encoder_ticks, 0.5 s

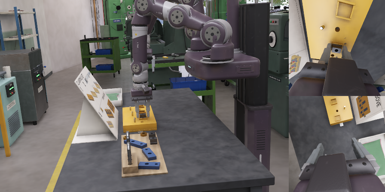R joints 44 9 58 78 29 56 -154, 343 -338 202, 7 48 -87, 100 -3 6, 94. L joints -29 63 -7 119 -1 5 -58, 367 18 56, 0 0 -100, -100 -4 0, 38. Torso joints 815. Base. Camera 378 1486 506, -2 -97 -24, -100 3 -6
2547,2156,2711,2934,2375,2681,299,94,1717,2769,1971,3397,2037,2104,1394,38,815,0,0,2048

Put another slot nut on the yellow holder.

2547,2155,2711,2934,2375,2681,300,94,1719,2742,1968,3413,2038,2119,1391,38,815,0,0,2048
